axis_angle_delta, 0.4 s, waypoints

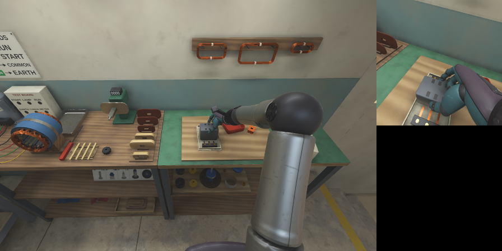R 680 82 96, -3 44 -90, 100 7 0, 32, tips 15 15 124, 15 79 125, 6 45 63, -10 42 56, -22 42 51. Camera 25 158 730, 72 4 -69, 6 -100 0

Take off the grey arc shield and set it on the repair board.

position: 0.1 -0.1 0.3; rotation: -0.14 0.97 -0.18 0.1; gripper: 1.6; thumb: 0.3 3.3 -0.9; index: 0.4 -3.5 -1.0; middle: 0.0 0.0 0.0; ring: 0.0 0.0 0.0; little: 0.0 0.0 0.0
